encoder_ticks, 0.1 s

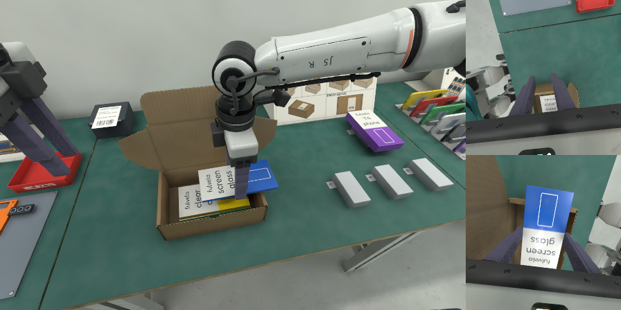R joints 105 20 -108 98 -77 77 -20, 435 -56 120, -1 -1 -100, -100 -7 1, 86. L joints 136 48 -124 107 -61 85 -37, 420 246 248, -1 0 -100, 100 7 -1, 35. Torso joints 351. Base. Camera 148 -11 518, 67 -9 -74, -13 -99 0
3243,2278,823,3164,1173,2920,1820,86,3592,2594,638,3267,1350,3015,1623,35,351,0,0,2048

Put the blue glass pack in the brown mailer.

3219,2172,832,3084,1172,2908,1850,76,3591,2595,638,3267,1350,3014,1624,34,351,0,0,2048
